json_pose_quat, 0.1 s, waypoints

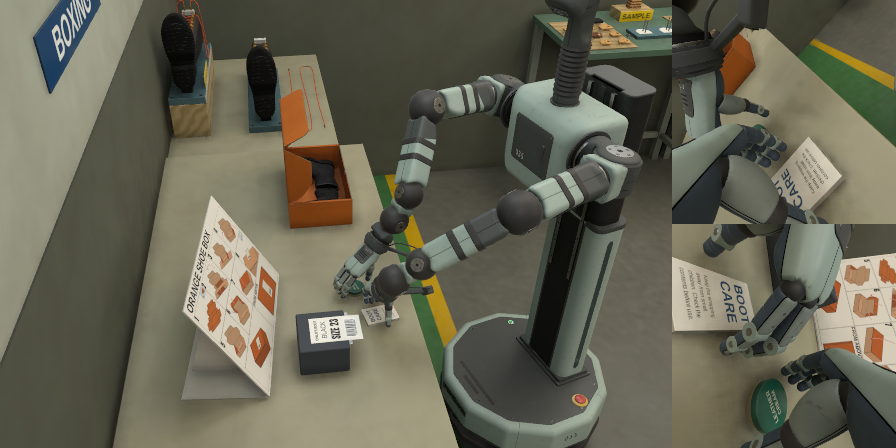R 603 -2 801, 9 -24 -97, 94 33 0, 75, tips 12 -4 104, 18 84 106, 4 83 105, -10 83 102. L 580 105 798, 0 1 -100, 7 100 0, 75, tips 13 4 104, 18 -83 105, 3 -83 105, -10 -83 102. Base. Camera 1100 1142 1890, -30 -76 -58, -93 37 -1
{"right": {"position": [0.603, -0.002, 0.801], "rotation": [0.105, 0.574, 0.809, -0.074], "gripper": 0.075, "thumb": [0.012, -0.004, 0.104], "index": [0.018, 0.084, 0.106], "middle": [0.004, 0.083, 0.105], "ring": [-0.010, 0.083, 0.102]}, "left": {"position": [0.580, 0.105, 0.798], "rotation": [0.002, -0.037, -0.999, -0.002], "gripper": 0.075, "thumb": [0.013, 0.004, 0.104], "index": [0.018, -0.083, 0.105], "middle": [0.003, -0.083, 0.105], "ring": [-0.010, -0.083, 0.102]}, "base": [0.000, 0.000, 0.000]}

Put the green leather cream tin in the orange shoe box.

{"right": {"position": [0.602, -0.002, 0.794], "rotation": [0.106, 0.573, 0.809, -0.074], "thumb": [0.012, -0.004, 0.105], "index": [0.018, 0.083, 0.106]}, "left": {"position": [0.579, 0.106, 0.791], "rotation": [0.001, -0.041, -0.999, -0.003], "thumb": [0.013, 0.005, 0.104]}}
